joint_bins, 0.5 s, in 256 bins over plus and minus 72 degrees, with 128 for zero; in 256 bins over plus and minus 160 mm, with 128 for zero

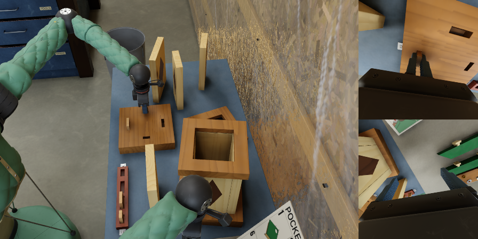R joints 103 36 -90 85 -80 98 -130, 871 -172 261, 0 0 -100, 0 -100 0, 110. L joints 117 81 -121 123 90 -84 -127, 591 482 62, 1 0 -100, 23 -97 0, 11. Torso joints 461. Camera 901 -590 1175, -10 67 -73, 99 12 -2

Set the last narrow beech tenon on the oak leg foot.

128 128 128 128 128 128 128 255 128 128 129 128 128 127 128 65 128
